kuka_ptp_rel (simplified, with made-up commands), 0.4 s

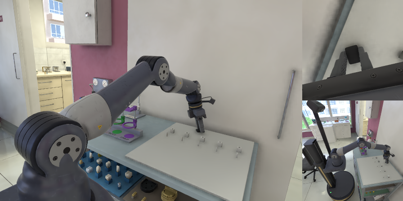R joints 5 72 29 -14 66 -131, 765 -107 27, 20 -24 -95, -76 -65 0, 29. Torso joints 492. Base. Camera -121 -366 383, 81 53 -24, 55 -83 4

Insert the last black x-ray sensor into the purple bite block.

PTP_REL {A1 -1.38, A2 -6.68, A3 5.77, A4 -0.68, A5 1.46, A6 3.31}
GRIP(0.4)
